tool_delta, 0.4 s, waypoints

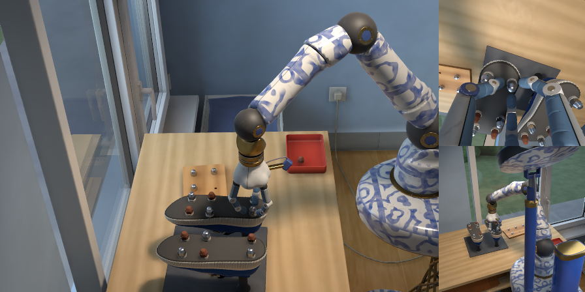R 22 1099 1197, 0 100 -1, -28 -1 -96, 29, tips 0 -23 147, 19 11 146, -20 11 147. Base. Camera 1278, -3 60 80, 100 6 0

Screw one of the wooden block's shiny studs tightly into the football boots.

R500499501500500388501t500501499i500500500m500500500 B500500500
